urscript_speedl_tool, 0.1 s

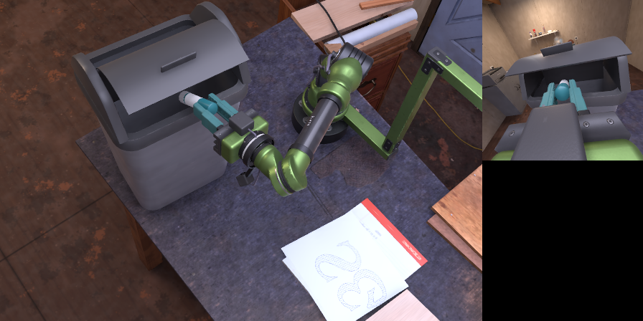R -27 877 640, -68 9 73, 74 7 67, 27. Camera 1344, 4 86 51, 100 -4 0

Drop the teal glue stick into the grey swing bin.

speedl(in_tool([-0.040, 0.001, 0.135, 0.00, 0.08, 0.02]), a=5)
rq_move(255)
